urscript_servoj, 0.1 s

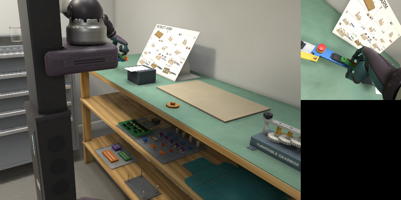R joints -89 84 -66 64 41 49 56, 466 490 944, -3 -6 -100, 98 -21 -2, 9, tips 18 30 106, 18 62 108, 7 45 63, -10 43 56, -22 42 51. Torso joints 816. Base. Camera -328 -950 1301, 54 76 -36, 82 -57 4
servoj([-1.5526, 1.4712, -1.1563, 1.1206, 0.7071, 0.8609, 0.9858])
rq_move(232)
set_thumb([0.018, 0.030, 0.106])
set_index([0.018, 0.062, 0.108])
set_middle([0.007, 0.045, 0.063])
set_ring([-0.010, 0.043, 0.056])
set_little([-0.022, 0.042, 0.051])
set_torso([0.816])
set_base([0.000, 0.000, 0.0000])

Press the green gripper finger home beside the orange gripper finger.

servoj([-1.5532, 1.4644, -1.1586, 1.1216, 0.7045, 0.8656, 0.9831])
rq_move(236)
set_thumb([0.018, 0.031, 0.106])
set_middle([0.007, 0.043, 0.071])
set_ring([-0.010, 0.041, 0.062])
set_little([-0.022, 0.040, 0.056])
